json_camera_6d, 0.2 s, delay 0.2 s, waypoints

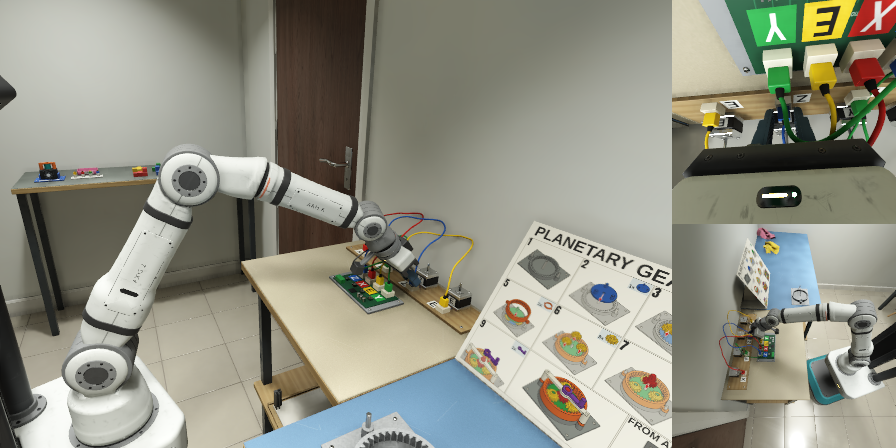R 187 135 966, 53 64 57, -48 -33 81, 28. Camera 495, 4 -94 -35
{"arm": {"position": [0.187, 0.135, 0.966], "rotation": [-0.702, 0.700, -0.133, -0.480, -0.327, 0.814], "gripper": 0.028}}

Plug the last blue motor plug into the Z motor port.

{"arm": {"position": [0.185, 0.131, 0.964], "rotation": [-0.700, 0.701, -0.133, -0.481, -0.326, 0.814], "gripper": 0.028}}
